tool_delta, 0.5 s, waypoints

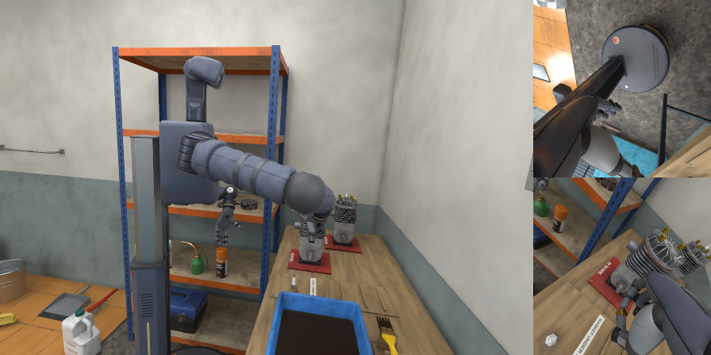R 187 413 932, 0 100 0, 2 0 100, 2, tips 18 34 106, 19 57 109, 6 45 63, -10 43 56, -22 42 50. L -134 483 1114, 42 40 -81, 60 -80 -9, 96, tips 15 12 123, 21 -106 124, 4 -106 125, -13 -107 122, -28 -104 102. Base. Camera 602, 1 18 98, 100 -5 0

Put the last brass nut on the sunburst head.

R464588398499499481498t501509496i501490495m500500500r500500501l500500500 B500500500
